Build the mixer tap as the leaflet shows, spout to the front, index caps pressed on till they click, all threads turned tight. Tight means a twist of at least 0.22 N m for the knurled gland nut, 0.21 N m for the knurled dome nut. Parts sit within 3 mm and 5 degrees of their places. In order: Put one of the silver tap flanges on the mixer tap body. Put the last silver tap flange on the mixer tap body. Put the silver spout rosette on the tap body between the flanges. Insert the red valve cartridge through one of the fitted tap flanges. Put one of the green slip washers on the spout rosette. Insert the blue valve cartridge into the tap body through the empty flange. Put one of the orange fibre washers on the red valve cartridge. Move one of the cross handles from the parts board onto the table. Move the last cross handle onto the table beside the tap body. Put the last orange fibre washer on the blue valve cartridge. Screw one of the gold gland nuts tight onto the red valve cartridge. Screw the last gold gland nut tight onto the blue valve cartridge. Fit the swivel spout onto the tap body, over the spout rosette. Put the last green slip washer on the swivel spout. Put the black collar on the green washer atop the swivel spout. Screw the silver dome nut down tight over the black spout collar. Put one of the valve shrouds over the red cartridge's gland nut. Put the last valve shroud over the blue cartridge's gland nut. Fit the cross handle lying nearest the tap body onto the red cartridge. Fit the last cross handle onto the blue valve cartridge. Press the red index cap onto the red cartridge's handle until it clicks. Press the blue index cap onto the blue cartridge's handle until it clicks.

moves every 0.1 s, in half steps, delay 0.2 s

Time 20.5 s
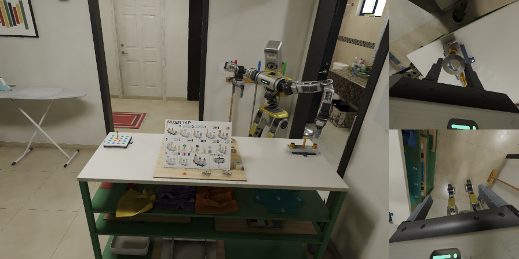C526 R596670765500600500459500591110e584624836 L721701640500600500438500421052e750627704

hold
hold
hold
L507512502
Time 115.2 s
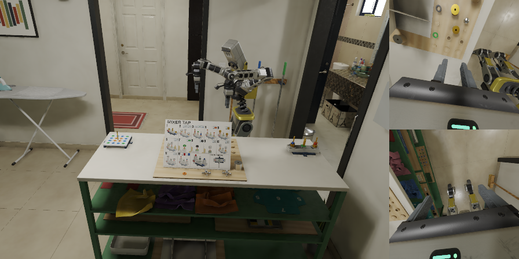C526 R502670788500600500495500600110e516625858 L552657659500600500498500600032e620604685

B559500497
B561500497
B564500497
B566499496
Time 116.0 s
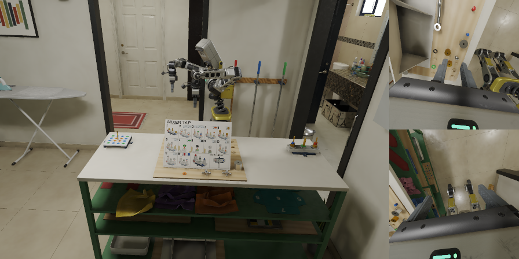C526 R446670787500600500497500600110e462625857 L494657657500600500501500600032e562604682

B573500496
B574500496
B575500496
B575500496
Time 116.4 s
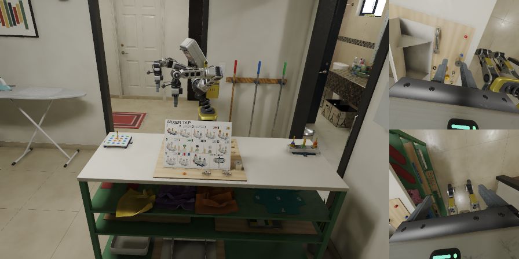C526 R414670787500600500498500600110e431625857 L460657657500600500502500600032e528604681

B575499496
B575499496
B575500496
B574500496
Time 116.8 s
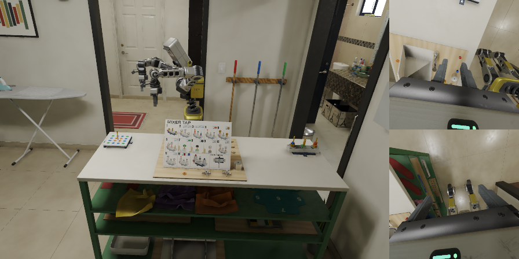C526 R385670788500600500499500600110e398625857 L430657657500600500503500600032e494604680

B573500496
B572500496
B571500496
B570500497
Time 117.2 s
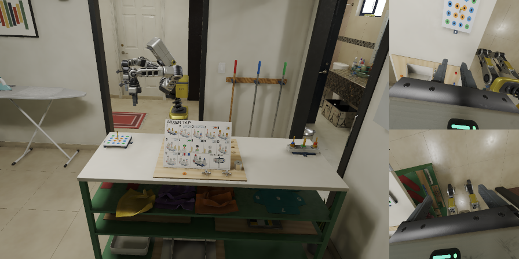C526 R348670789500600500500500600110e367625858 L392657658500600500504500600032e460604680

B568500497
B566499496
B564499496
R501500502 B562500497
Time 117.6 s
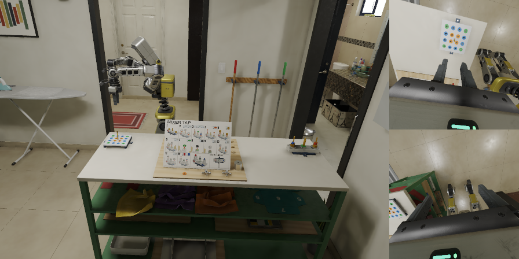C526 R318670790500600500502500600110e337625859 L360657658500600500505500600032e429604680

B559500497
B556500497
B553500497
B550500497
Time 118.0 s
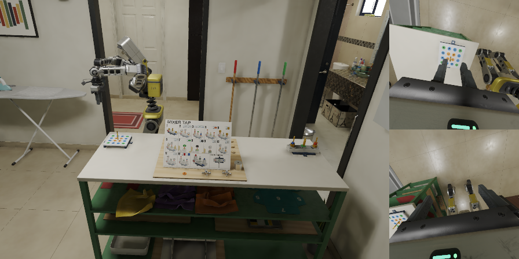C526 R292670792500600500503500600110e312625861 L332657659500600500506500600032e402604680

B547500498
B544500498
B541500498
B537500498
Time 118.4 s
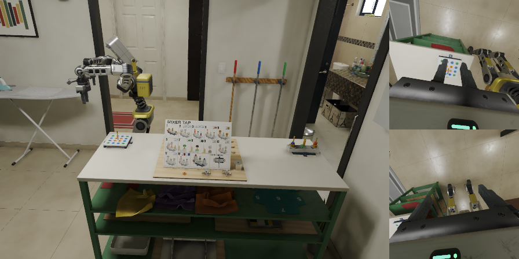C526 R271670793500600500503500600110e291625862 L311657660500600500507500600032e380604681

B533500498
B529500498
B525500499
B521500499
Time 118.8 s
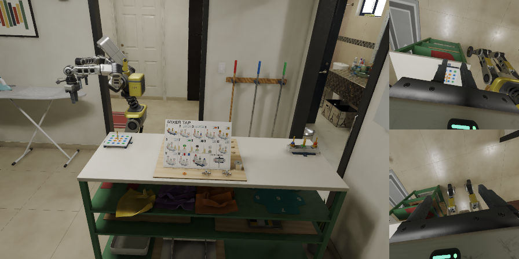C526 R256670794500600500504500600110e277625863 L295657661500600500508500600032e364604681

B517500499
B514500499
B510500500
hold
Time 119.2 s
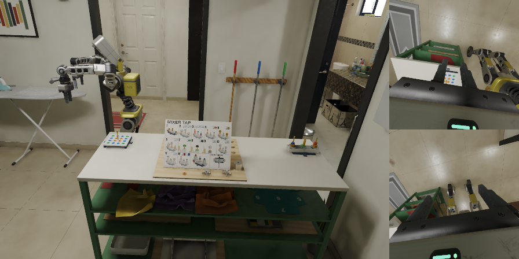C526 R248670795500600500504500600110e269625863 L286657662500600500508500600032e356604681

hold
hold
B501500501
B504500505
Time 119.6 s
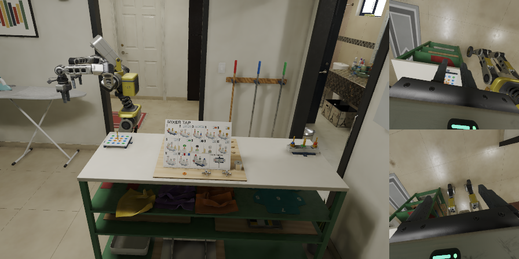C526 R247670795500600500504500600110e268625863 L286657662500600500508500600032e355604681

B509500512
B513500519
B517500526
L500500500 B521501532
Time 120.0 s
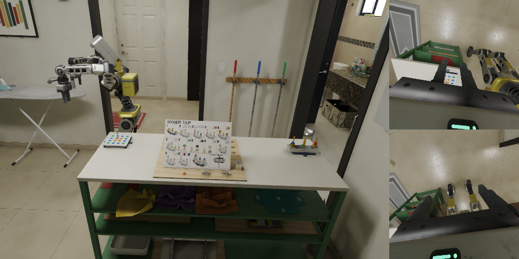C526 R245670792500600500502500600110e263625860 L287657660500600500505500600032e356604682

R499500498 L502500499 B526501539
B530501545
B533501550
B536502555
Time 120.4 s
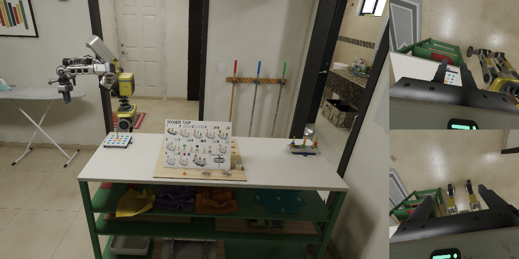C526 R235670781500600500491500600110e244625850 L291657654500600500495500600032e358604683

R502500499 B540503560
B543503565
B545503569
L502500499 B547503572
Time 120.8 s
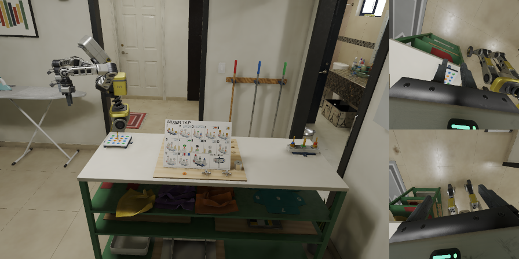C526 R223670761500600500474500597110e219625829 L299657646499600500478500597032e360604686

L503500500 B550503576
B552504579
B553504581
B554504582
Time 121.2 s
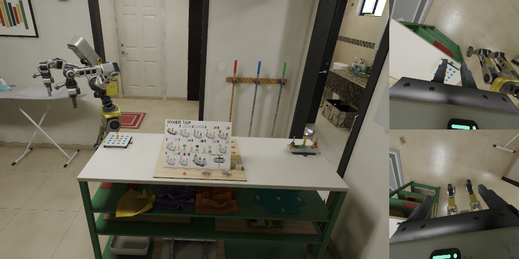C526 R212670732500600500453500588110e192625797 L313657637499600500456500590032e363604690

R502500499 B555504583
B555504584
B555504584
B554505583
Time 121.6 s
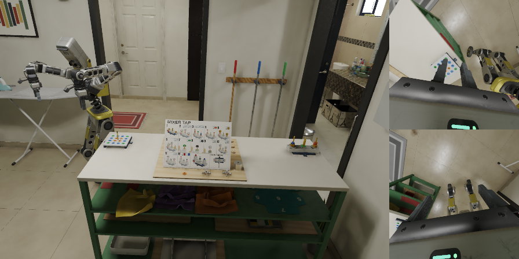C526 R207670693500600500430500571110e172625755 L331657631499600500433500574032e364604695

B554505582
B553504581
B552503579
B550503576
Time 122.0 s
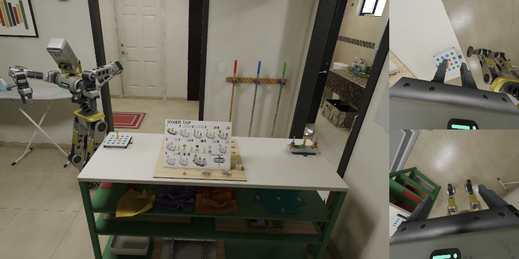C526 R212670663500600500416500554110e164625710 L347657629499600500418500557032e365604700

B547503572
B545503568
B542503565
B540502560
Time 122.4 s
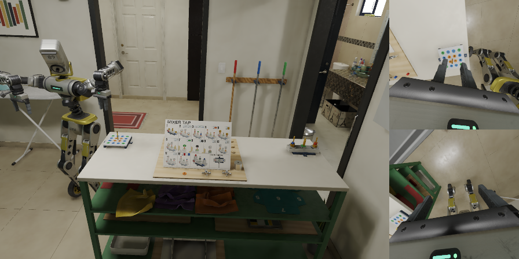C526 R225670631500600500405500531110e165625670 L364657632500600500406500535032e364604704

B536502555
L500500500 B533502550
B529501544
B525501538
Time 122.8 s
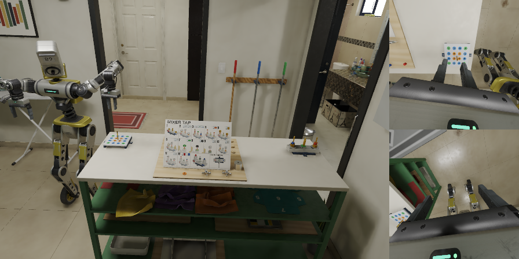C526 R237670613500600500401500516110e173625640 L374657636500600500402500520032e363604708

R498500501 B521501532
R498500501 L500500500 B517500526
B512500519
B508500512
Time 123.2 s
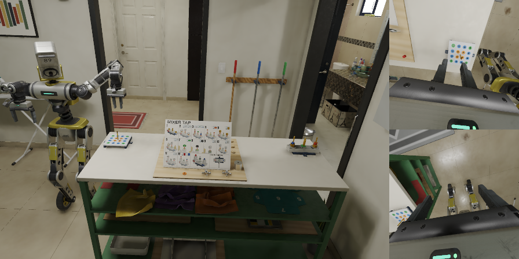C526 R248670601500600500400500504110e180625623 L381657640500600500400500508032e362604709

R498498501 L499498498
L499500498 B503500501
B508500500
B517500500
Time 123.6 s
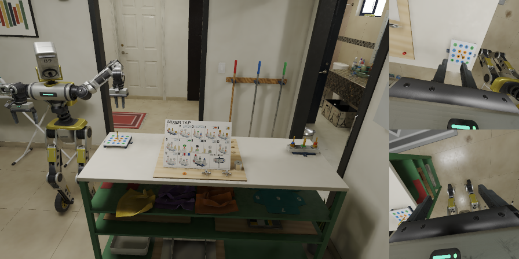C526 R250670599500600500400500502110e181625619 L383657640500600500400500506032e362604709

B525500500
B532500500
B538500500
B545500500
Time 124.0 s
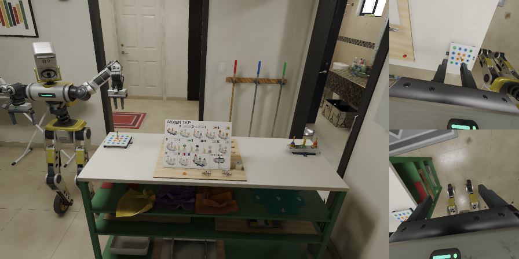C526 R250670589500600500400500502110e181625609 L382657630500600500400500506032e361604699

B551500500
B555500500
B559500500
B563500500
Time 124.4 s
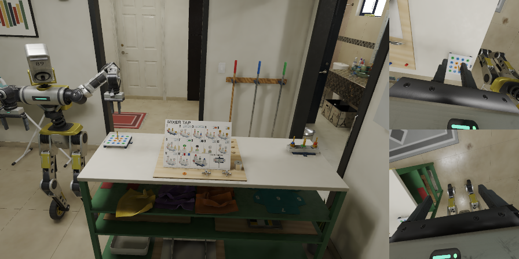C526 R250670571500600500400500502110e181625587 L382657612500600500400500506032e361604678

B567500500
B569500500
B571500500
B571500500
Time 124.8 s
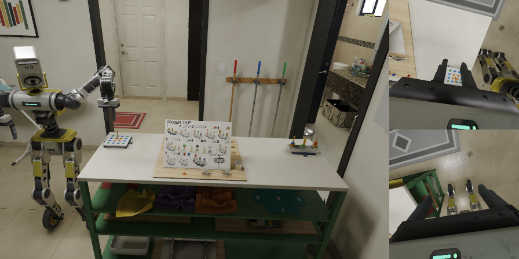C526 R249670542500600500400500502110e180625558 L381657583500600500400500506032e360604649

B571500500
B570500500
B568500500
B566500500
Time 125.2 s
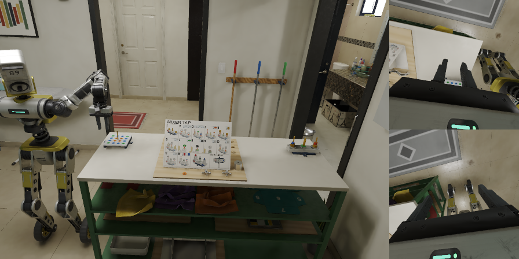C526 R248670507500600500400500502110e180625527 L381657548500600500400500506032e360604617

B563500500
B558500499
B553500499
R500500503 B548500500
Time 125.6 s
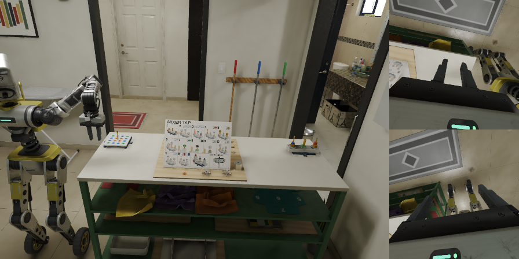C526 R248670479500600500400500502110e179625499 L380657520500600500400500506032e359604589

B543500501
B537500500
B530500500
B522500500
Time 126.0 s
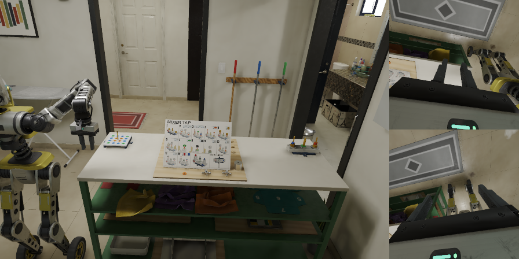C526 R247670462500600500400500502110e179625480 L380657503500600500400500506032e359604570

B515500500
B507500500
B503500502
B504500506
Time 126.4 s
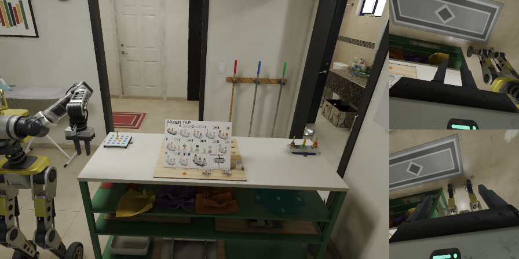C526 R247670453500600500400500502110e178625473 L380657494500600500400500506032e359604563

B508500513
B513500520
L500500500 B517500527
R502500499 L501500502 B521500534
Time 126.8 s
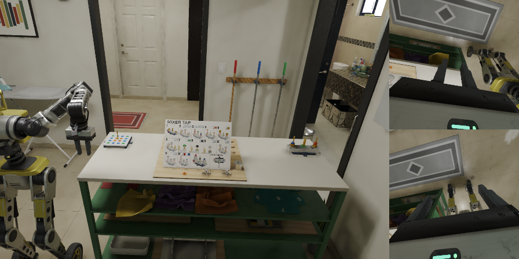C526 R250670451500600500400500500110e181625467 L381657495500600500400500503032e358604564

B525501540
B528501546
B531502551
B534502556
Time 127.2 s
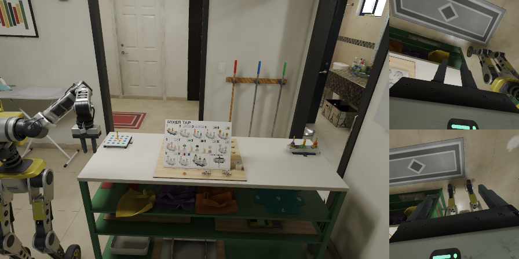C526 R264670441500600500401500487110e193625450 L388657502500600500400500491032e357604567

L501500502 B538502561
B541502566
B543503570
R503500500 B544503573
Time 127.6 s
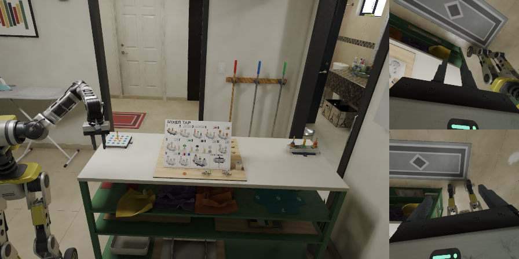C526 R282670431500600500404500471110e214625425 L395657511500600499403500475032e353604571

B546503576
B548504579
L500500500 B550504581
B551504582
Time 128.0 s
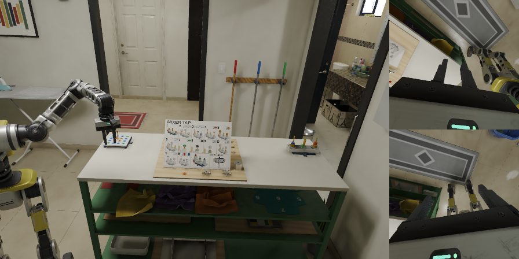C526 R311670422500600500413500450110e247625401 L403657526500600499411500454032e349604575

B551504583
B551504584
B551504584
B551504583
